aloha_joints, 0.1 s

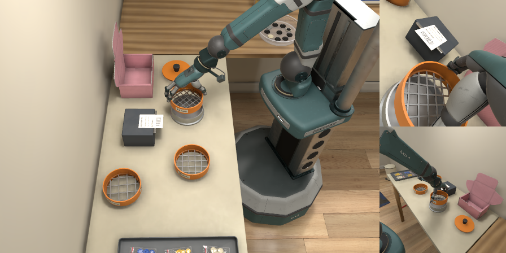R joints 13 -5 135 13 0, 472 -77 894, 0 0 -100, 98 -22 0, 96, tips 14 -24 117, 21 112 121, 4 110 122. Torso joints 478. Base. Camera 824 740 1904, -25 -54 -80, -92 40 1
[0.220, -0.079, 2.352, 0.222, -0.004, 1.00, 0.014, -0.024, 0.117, 0.021, 0.112, 0.121, 0.004, 0.110, 0.122, 0.478, 0.000, 0.000, 0.000]

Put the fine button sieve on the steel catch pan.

[0.220, -0.073, 2.369, 0.197, 0.014, 1.00, 0.014, -0.018, 0.118, 0.020, 0.097, 0.126, 0.005, 0.105, 0.123, 0.478, 0.000, 0.000, 0.000]
